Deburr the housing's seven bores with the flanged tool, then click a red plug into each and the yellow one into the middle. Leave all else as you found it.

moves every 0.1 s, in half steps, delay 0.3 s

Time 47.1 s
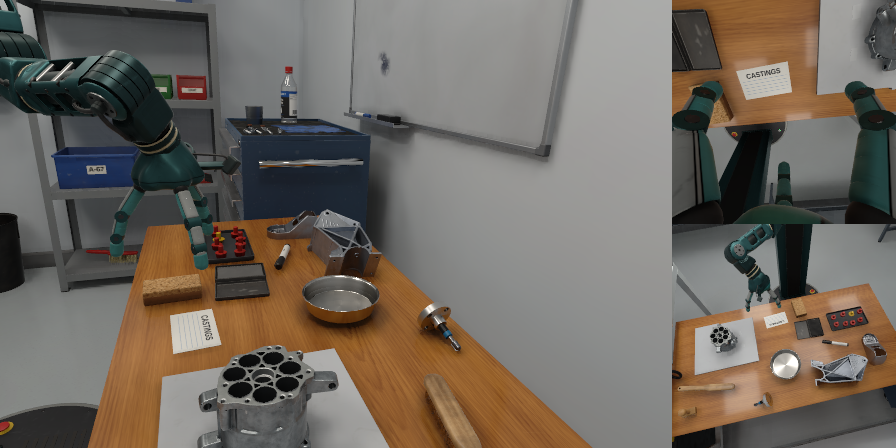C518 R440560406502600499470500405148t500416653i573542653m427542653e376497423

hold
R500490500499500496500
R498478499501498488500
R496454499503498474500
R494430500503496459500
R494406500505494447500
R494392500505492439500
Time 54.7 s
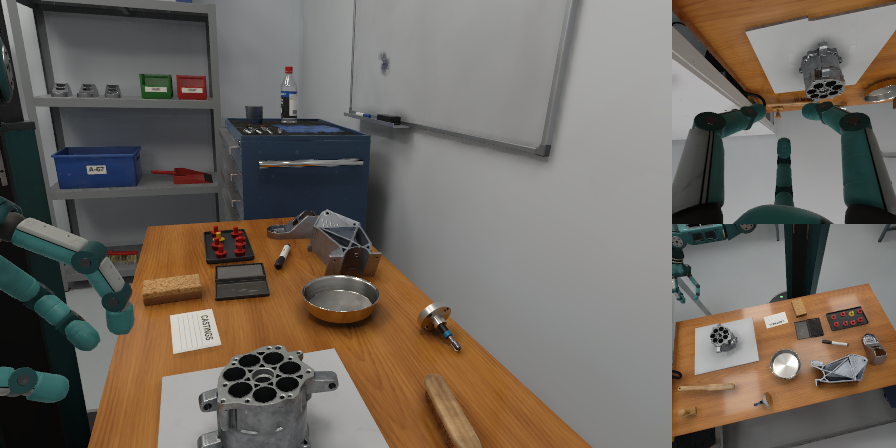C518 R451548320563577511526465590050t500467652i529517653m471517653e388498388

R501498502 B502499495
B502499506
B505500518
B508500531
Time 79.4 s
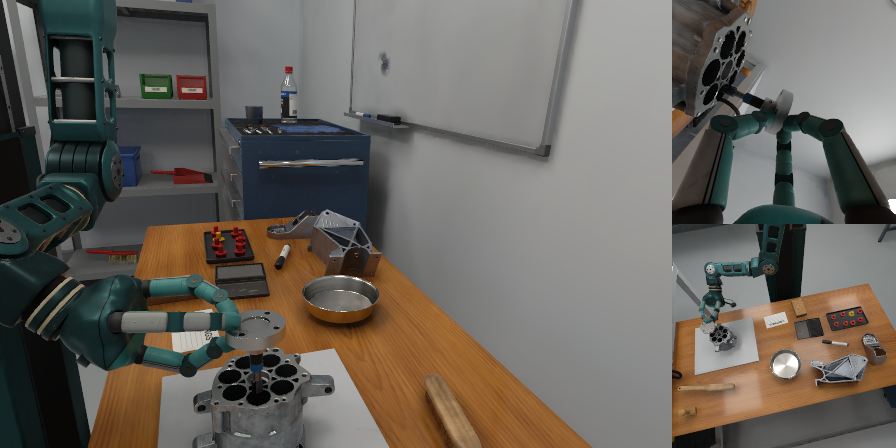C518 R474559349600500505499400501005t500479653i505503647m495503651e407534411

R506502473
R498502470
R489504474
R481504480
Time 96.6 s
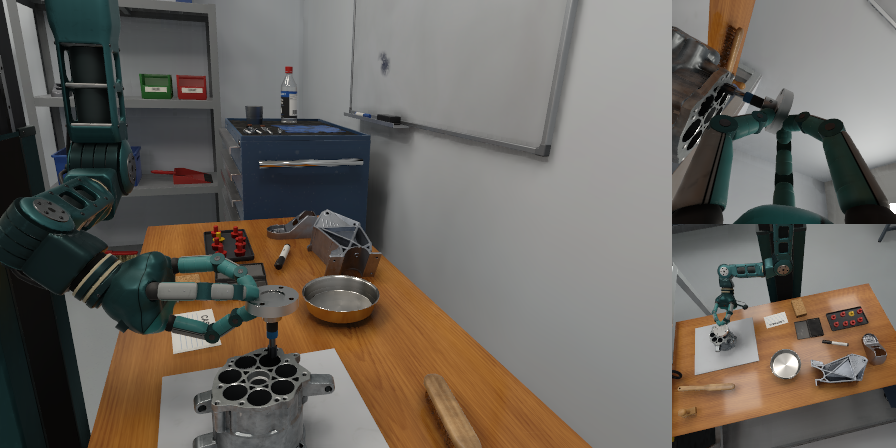C518 R475559364600500504500400501005t500479653i505503647m495503651e405536427

R495500476
R498500493
R498500514
R505500526
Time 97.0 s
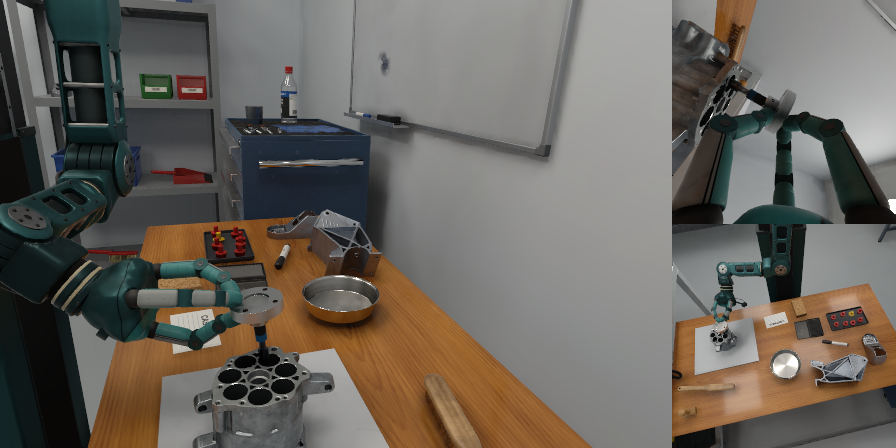C518 R471560361600499505499400500005t500479653i505503647m495503651e405536424

R513498527
R521498521
R526498512
R529498502
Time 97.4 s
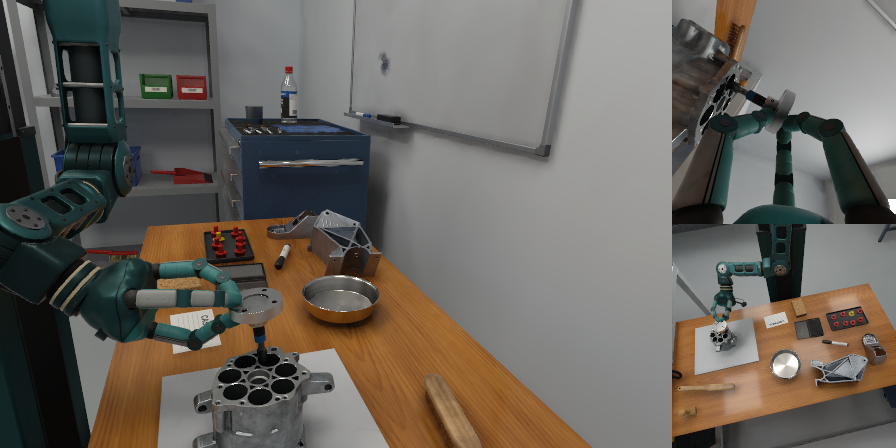C518 R471560362600499505499400500005t500479653i505503647m495503651e405536425

R527498493
R523500484
R515502475
R508502473
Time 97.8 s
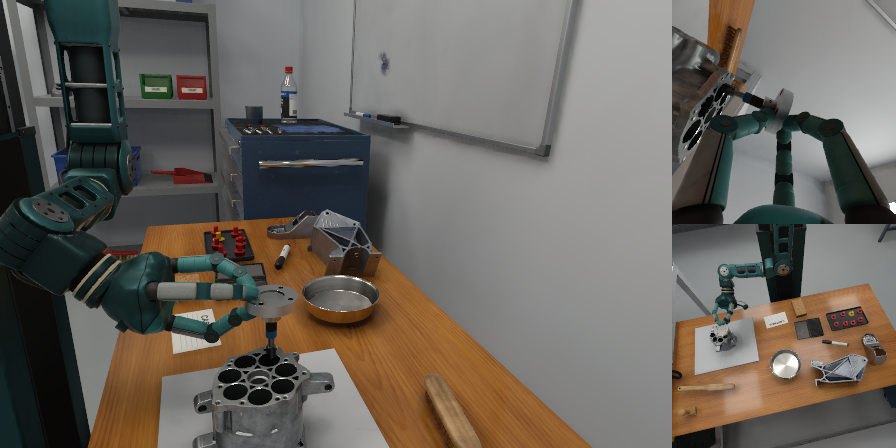C518 R476559365600500505500400501005t500480652i505503647m495503651e405536426

R498502472
R489504474
R481504478
R475504486t500529484
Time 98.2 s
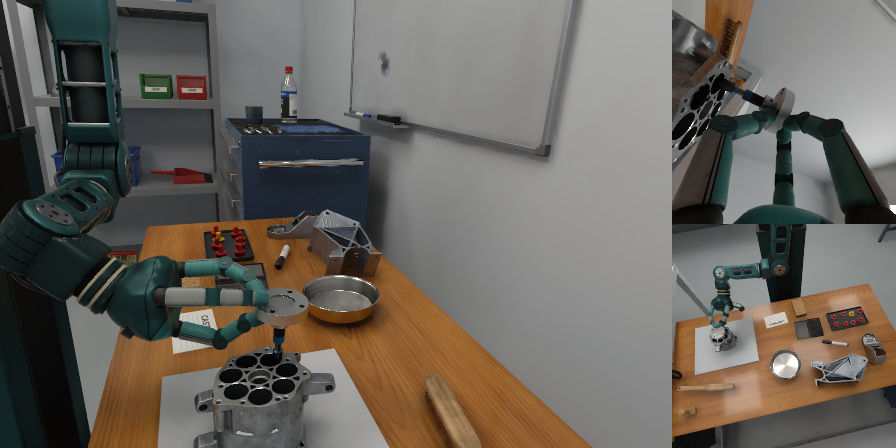C518 R479559360600500505500400500005t500480652i505503648m495503651e406536421

R472504496
R473504507
R479504515
R485502523
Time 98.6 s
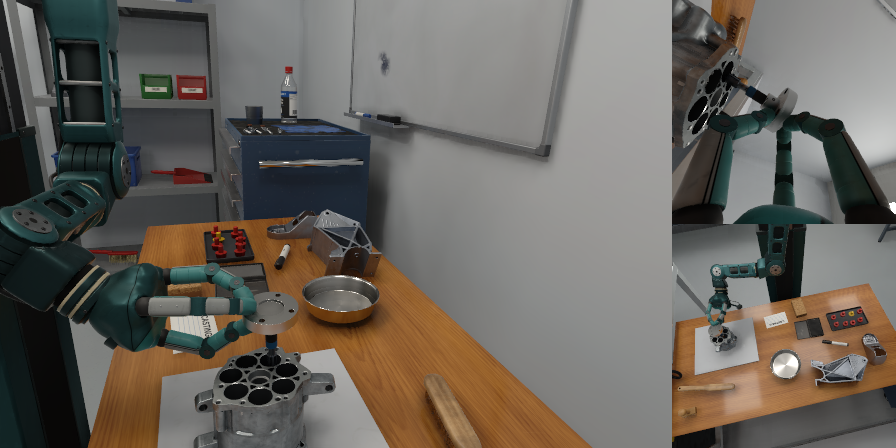C518 R475559357600500506500400499005t500479653i505503647m496503651e406536418

R493500525
R508494515
R518486501
R509480492
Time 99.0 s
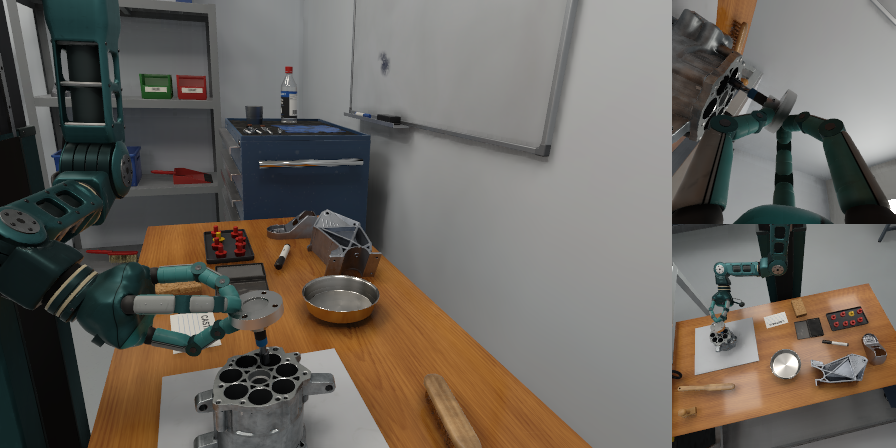C518 R471560360600499505499400500005t500479653i505503647m496503651e405536422

R493478490
R476484491
R469492493
R476496495
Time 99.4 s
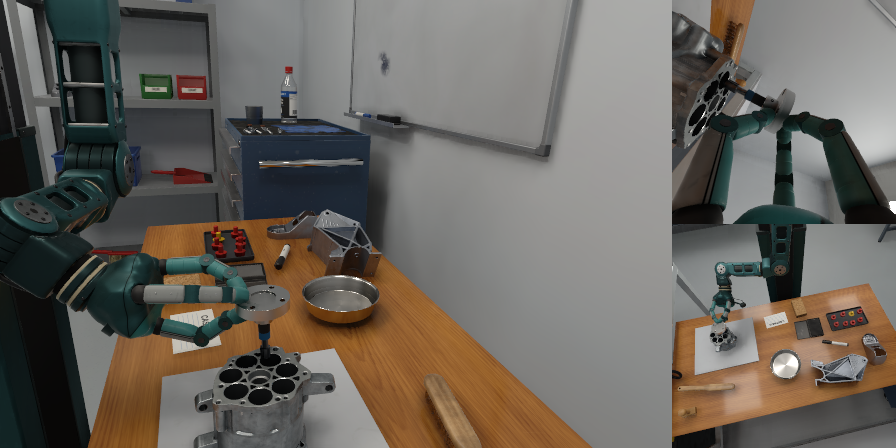C518 R473558361600500505500400500005t500479653i505503647m496503651e405536423

hold
hold
hold
hold
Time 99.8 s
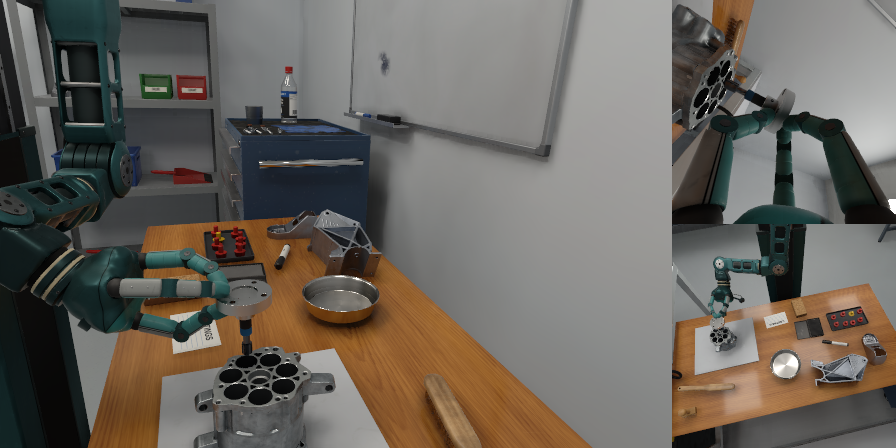C518 R468556360600500505500400500005t500479653i505503647m496503651e405536422

R494512498
R487524496
R481522492
R481514494
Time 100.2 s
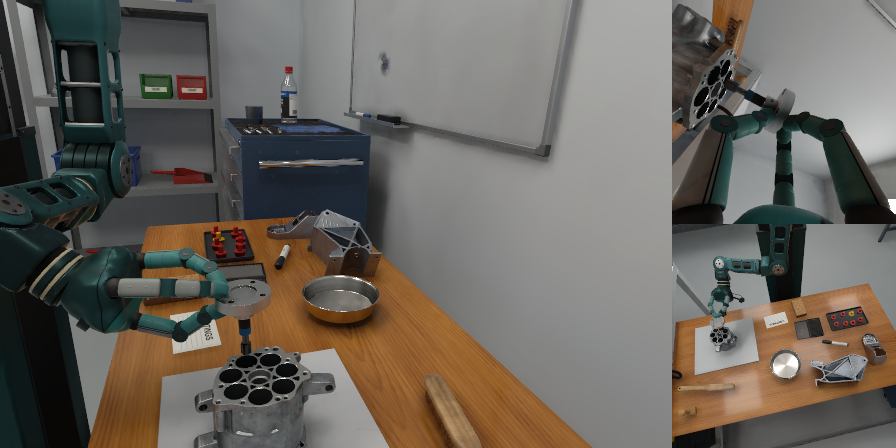C518 R468556359600500505500400500005t500479653i505503647m496503651e405536422

R486506506
R494504521
R505500526
R513498527499498502500
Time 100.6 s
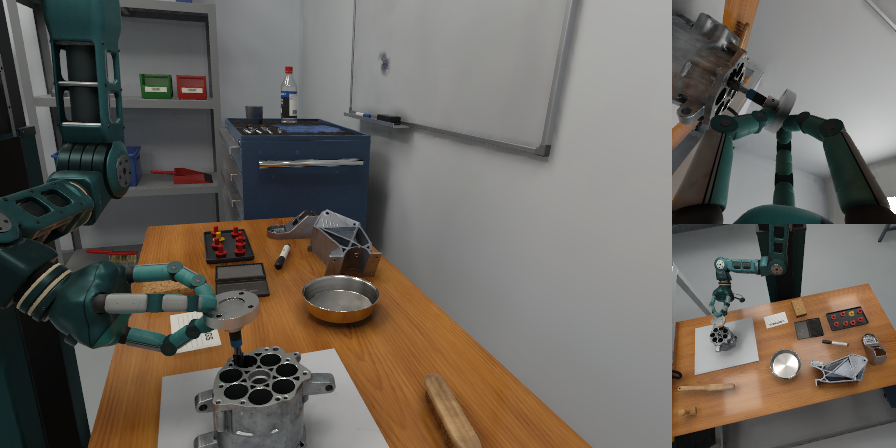C518 R464559358600499505499400500005t500479653i505503647m496503651e405536421

R522498519
R525498514
R527498501
R527500493
